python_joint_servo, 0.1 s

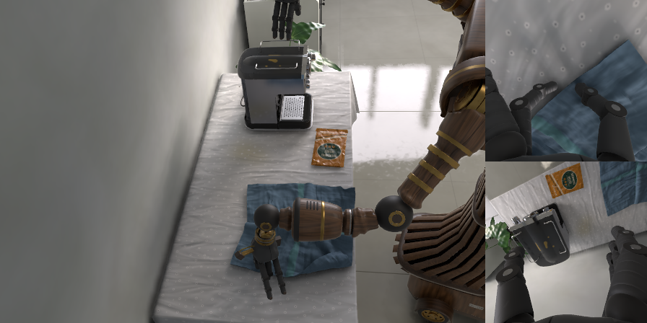R joints 112 -22 4 9 -114 -66, 665 25 521, 0 0 -100, 0 100 0, 126, tips 0 -75 145, 23 74 147, 0 74 147, -23 74 147. L joints 25 40 62 27 -85 122, 556 634 20, 9 19 -98, 76 -65 -5, 26, tips 0 23 145, 23 -102 129, 0 -21 146, -23 -102 130. Torso joints 727. Camera 151 1282 1290, 37 -60 -71, -90 -42 -12
right.servo_j([1.949, -0.382, 0.076, 0.152, -1.995, -1.148])
right.gripper.move(0.126)
right.move_thumb(0.000, -0.075, 0.145)
right.move_index(0.023, 0.074, 0.147)
right.move_middle(0.000, 0.074, 0.147)
right.move_ring(-0.023, 0.074, 0.147)
left.servo_j([0.436, 0.706, 1.085, 0.478, -1.475, 2.128])
left.gripper.move(0.026)
left.move_thumb(0.000, 0.023, 0.145)
left.move_index(0.023, -0.102, 0.129)
left.move_middle(0.000, -0.021, 0.146)
left.move_ring(-0.023, -0.102, 0.130)
torso.move(0.727)

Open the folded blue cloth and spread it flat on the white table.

right.servo_j([1.895, -0.385, 0.175, 0.135, -2.045, -1.141])
left.servo_j([0.466, 0.712, 1.010, 0.441, -1.390, 2.114])
left.move_middle(0.000, -0.022, 0.146)
